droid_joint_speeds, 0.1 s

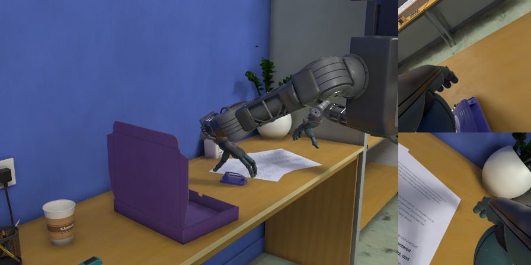R joints 31 18 -26 79 5 -71 24, 659 -251 803, -2 -16 -99, 100 -8 -1, 96, tips 16 -36 106, 21 129 107, 4 130 108, -13 131 104. L joints 55 31 -63 57 92 -100 -122, 524 239 784, 1 1 -100, 81 59 1, 96, tips 15 32 112, 21 -125 111, 4 -126 112, -12 -126 109. Torso joints 339. Base. Camera -901 1185 1374, 85 -47 -24, -49 -87 -1

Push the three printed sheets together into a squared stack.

[-0.03, 0.01, 0.00, 0.01, 0.00, 0.01, 0.01, 0.00, 0.000, 0.000, 0.000, 0.000, 0.000, 0.000, 0.000, 0.000, 0.000, 0.000, 0.000, 0.000, -0.19, 0.34, 0.33, 0.54, 0.20, 0.38, 1.06, 0.00, 0.000, 0.000, 0.000, 0.000, 0.000, 0.000, 0.000, 0.000, 0.000, 0.000, -0.015, -0.012, 0.008, 0.000, 0.000, 0.00]
